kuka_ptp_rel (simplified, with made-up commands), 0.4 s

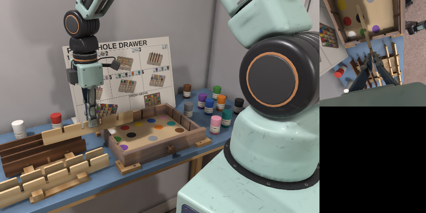R joints 14 40 18 101 -15 42 -62, 534 2 114, -1 2 -100, -96 28 1, 5. Torso joints 405. Camera -44 377 489, 57 -69 -44, -76 -65 2

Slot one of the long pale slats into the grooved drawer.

PTP_REL {A1 12.88, A2 0.64, A3 0.23, A4 -0.82, A5 0.88, A6 -0.12, A7 -11.96}
GRIP(0.0)
